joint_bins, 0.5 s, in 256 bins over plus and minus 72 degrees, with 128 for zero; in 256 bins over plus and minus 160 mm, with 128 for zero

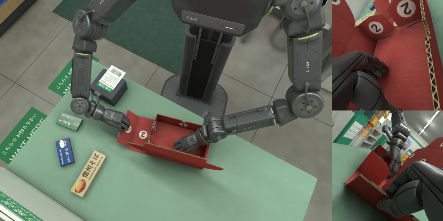R joints 21 45 -48 62 129 -69 -118, 395 -231 50, 1 47 -88, 0 88 47, 0, tips 12 33 104, 15 42 104, 4 43 105, -11 43 102, -24 42 92. L joints 35 32 -84 90 30 -30 17, 402 28 14, 2 -2 -100, -56 83 -2, 76, tips 13 5 104, 18 -83 105, 4 -83 105, -11 -84 103, -23 -82 89. Torso joints 841. Base. Camera 687 18 1080, -36 -10 -93, -29 96 1

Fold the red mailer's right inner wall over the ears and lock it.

128 141 126 162 118 146 153 0 128 130 125 127 126 127 128 128 128 128 127 127 128 128 128 128 128 128 128 128 128 128 243 128 128 128 128 128 128 128 127 128 128 128 128 128 128 128 128 128 128 128
